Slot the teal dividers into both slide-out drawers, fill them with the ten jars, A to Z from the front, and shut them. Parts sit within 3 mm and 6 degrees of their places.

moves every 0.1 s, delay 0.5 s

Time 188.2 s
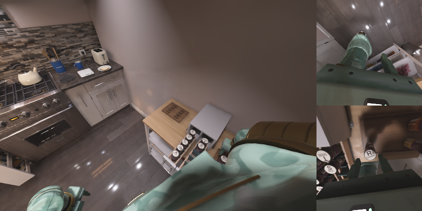C545 R601660305500600499581499442051e603590235 L417661250500600500506500600071e425610178 E469545

R499521500
R500516500
R500509500
R499504500501500501500
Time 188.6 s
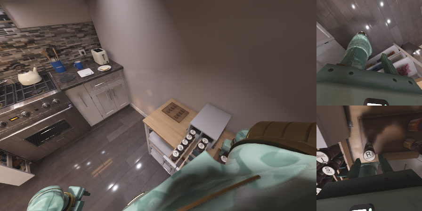C545 R601663305500600499581499442051e602591235 L417661250500600500506500600071e425610178 E469545

hold
R501500499
hold
R500500500500500500482
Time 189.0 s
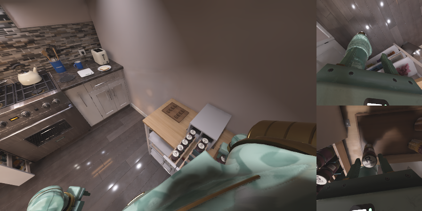C545 R601672305501600499581499442051e600594236 L417661250500600500506500600071e425610178 E469545

hold
hold
hold
R500500500500500500491
